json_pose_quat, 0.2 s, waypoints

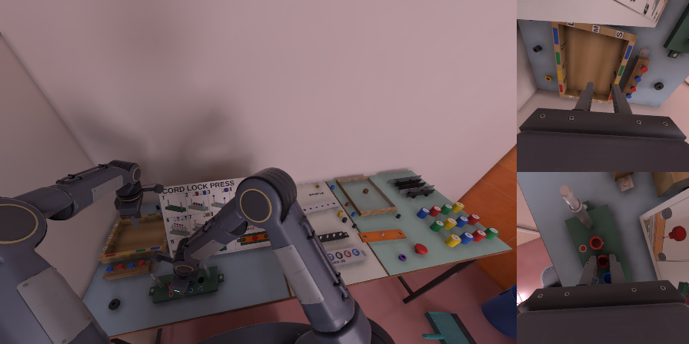R 349 200 35, 9 33 -94, 97 -26 0, 21. L 545 353 158, -3 20 -98, -99 -12 0, 32. Base. Camera 57 -13 735, 76 -14 -64, -18 -98 0
{"right": {"position": [0.349, 0.200, 0.035], "rotation": [0.105, -0.781, -0.600, -0.138], "gripper": 0.021}, "left": {"position": [0.545, 0.353, 0.158], "rotation": [0.069, -0.743, 0.661, 0.078], "gripper": 0.032}, "base": [0.000, 0.000, 0.000]}

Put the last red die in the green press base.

{"right": {"rotation": [0.104, -0.781, -0.600, -0.138], "gripper": 0.032}}
